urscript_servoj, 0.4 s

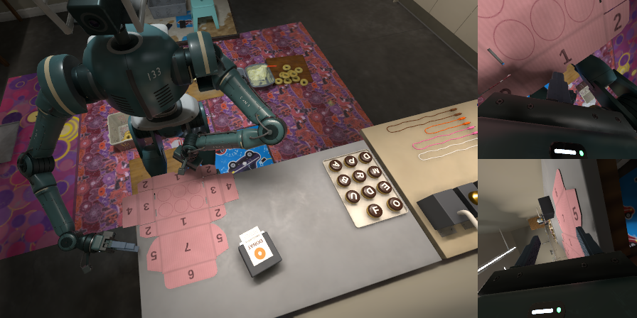R joints 27 46 -50 71 145 -52 -18, 496 -180 66, 31 92 -23, -8 -22 -97, 70. L joints 71 32 -121 131 45 -53 72, 206 38 42, -6 -34 -94, -64 -71 30, 0. Torso joints 421. Base. Camera 703 184 946, -47 9 -88, 23 97 -2
servoj([0.4786, 0.7949, -0.8766, 1.2460, 2.5367, -0.8999, -0.3079]) # right
rq_move(92) # right
servoj([1.2351, 0.5616, -2.1069, 2.2926, 0.7839, -0.9289, 1.2539]) # left
rq_move(255) # left
set_torso([0.421])
set_base([0.000, 0.000, 0.0000])

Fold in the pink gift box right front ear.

servoj([1.1712, 0.5505, -2.1273, 2.2074, 0.7339, -0.8834, 1.2287]) # left
